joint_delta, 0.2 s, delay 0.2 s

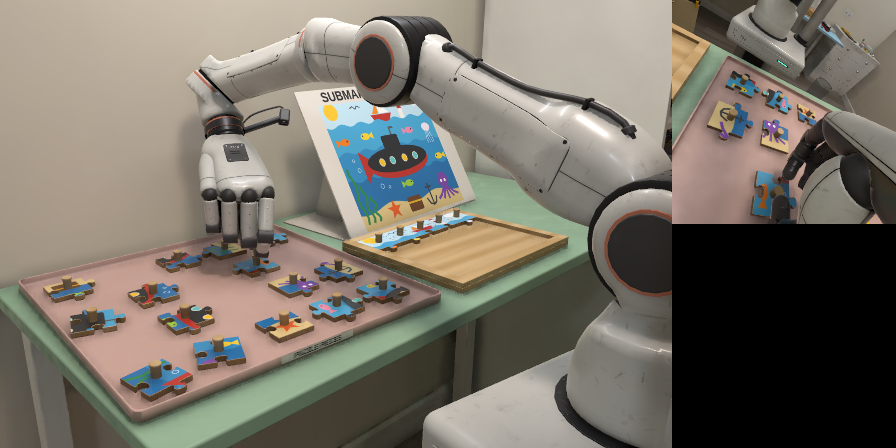R joints -9 60 43 -43 145 145, 652 131 30, 0 1 -100, -97 23 0, 10, tips 24 44 154, 25 89 156, 9 62 105, -14 57 94, -30 56 84. Torso joints 372. Base. Camera -204 538 374, 80 -53 -30, -55 -83 -1

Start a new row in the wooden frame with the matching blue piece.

R499502509516478515499t501500500i500499500m500500499r500500500l500500500
